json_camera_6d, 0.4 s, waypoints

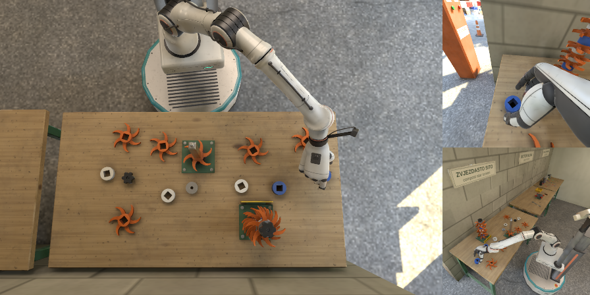R 421 104 1148, 45 29 84, -30 94 -16, 52, tips 22 16 177, 22 117 178, 9 61 106, -14 57 94, -30 56 84. Base. Camera 1214, 0 -17 -98
{"arm": {"position": [0.421, 0.104, 1.148], "rotation": [0.840, 0.182, -0.510, -0.303, 0.939, -0.163], "gripper": 0.052, "thumb": [0.022, 0.016, 0.177], "index": [0.022, 0.117, 0.178], "middle": [0.009, 0.061, 0.106], "ring": [-0.014, 0.057, 0.094], "little": [-0.030, 0.056, 0.084]}, "base": [0.000, 0.000, 0.000]}

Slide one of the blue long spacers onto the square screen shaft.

{"arm": {"position": [0.421, 0.108, 1.165], "rotation": [0.840, 0.182, -0.511, -0.302, 0.939, -0.162], "gripper": 0.044, "thumb": [0.022, 0.022, 0.177], "index": [0.021, 0.114, 0.178], "middle": [0.009, 0.061, 0.106], "ring": [-0.014, 0.057, 0.094], "little": [-0.030, 0.056, 0.084]}, "base": [0.000, 0.000, 0.000]}
